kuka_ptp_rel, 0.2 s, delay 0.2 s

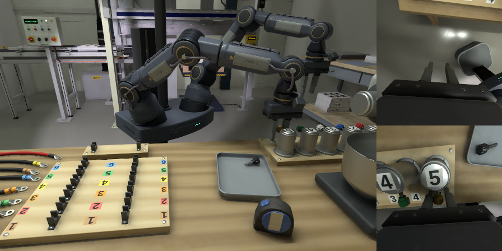R joints -23 65 8 45 -26 81 67, 606 28 899, 0 0 -100, -56 -83 0, 26. L joints 0 32 -9 64 -15 82 -40, 552 329 994, 0 0 -100, -56 -83 0, 31. Torso joints 444. Camera 913 -629 1231, -69 60 -41, 65 76 1

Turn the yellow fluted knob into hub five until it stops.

R: PTP_REL {A1 -0.88, A2 2.73, A3 -0.10, A4 -4.88, A5 0.07, A6 2.14, A7 -0.48}
R: GRIP(25.3)
L: PTP_REL {A1 0.06, A2 0.21, A3 0.01, A4 -0.39, A5 0.06, A6 0.22, A7 -0.05}
